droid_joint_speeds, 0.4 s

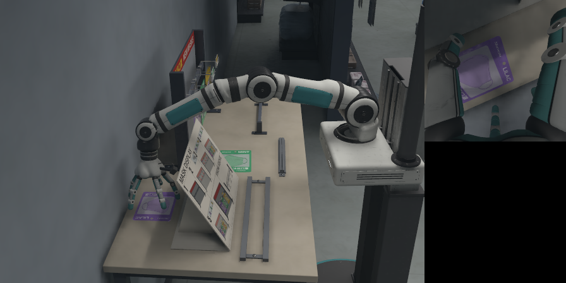R joints -7 66 49 14 64 -10, 782 139 62, 1 21 -98, 98 19 5, 158, tips 0 -90 146, 113 -36 129, 53 73 146, -53 73 147, -111 -36 131. Torso joints 715. Base. Camera 473 1544 1057, 5 -88 -48, -100 -4 -5

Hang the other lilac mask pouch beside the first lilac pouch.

[0.01, 0.10, -0.05, 0.02, -0.03, -0.05, 0.00, 0.000, 0.000, 0.000, 0.000, 0.000, 0.000, 0.000, 0.000, 0.000, 0.000, 0.000, 0.000, 0.000, 0.000, 0.000, 0.000, 0.000, 0.000, 0.000]
